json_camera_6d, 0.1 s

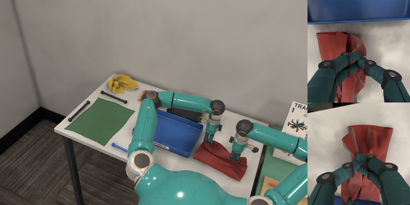R 390 255 1407, 5 63 77, -48 69 -54, 0, tips 0 -5 145, 12 3 147, -12 4 147. L 284 192 1494, -1 72 69, 53 -59 61, 0, tips 0 6 146, 12 -4 146, -12 -5 147. Base. Camera 1163, 5 -77 -64
{"right": {"position": [0.390, 0.255, 1.407], "rotation": [0.876, 0.342, -0.341, -0.480, 0.693, -0.537], "gripper": 0.000, "thumb": [0.000, -0.005, 0.145], "index": [0.012, 0.003, 0.147], "middle": [-0.012, 0.004, 0.147]}, "left": {"position": [0.284, 0.192, 1.494], "rotation": [-0.849, -0.370, 0.378, 0.529, -0.585, 0.615], "gripper": 0.000, "thumb": [0.000, 0.006, 0.146], "index": [0.012, -0.004, 0.146], "middle": [-0.012, -0.005, 0.147]}, "base": [0.000, 0.000, 0.000]}

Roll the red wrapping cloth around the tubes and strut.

{"right": {"position": [0.391, 0.250, 1.403], "rotation": [0.876, 0.341, -0.341, -0.479, 0.695, -0.537], "gripper": 0.000, "thumb": [0.000, 0.021, 0.129], "index": [0.012, -0.018, 0.135], "middle": [-0.012, -0.016, 0.135]}, "left": {"position": [0.277, 0.188, 1.484], "rotation": [-0.858, -0.358, 0.368, 0.513, -0.602, 0.611], "gripper": 0.000, "thumb": [0.000, -0.020, 0.129], "index": [0.012, 0.016, 0.135], "middle": [-0.012, 0.016, 0.135]}, "base": [0.000, 0.000, 0.000]}
